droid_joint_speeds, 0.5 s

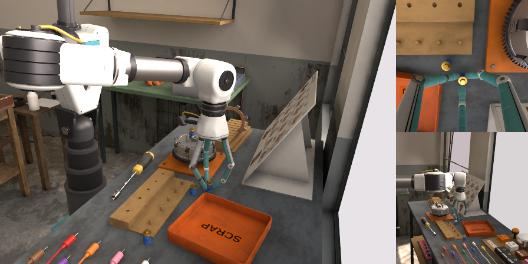R joints 105 39 -104 107 95 -81 3, 594 -140 24, 0 0 -100, 44 90 0, 15, tips 0 -13 199, 12 7 200, -13 8 199. Torso joints 295. Base. Camera 848 -803 482, -37 84 -40, 91 42 4

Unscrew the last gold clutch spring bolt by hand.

[0.00, 0.00, 0.00, 0.00, 0.00, 0.00, 0.00, 0.85, 0.000, -0.010, 0.000, 0.008, 0.004, 0.000, -0.010, 0.005, 0.001, 0.000, 0.000, 0.000, 0.000]
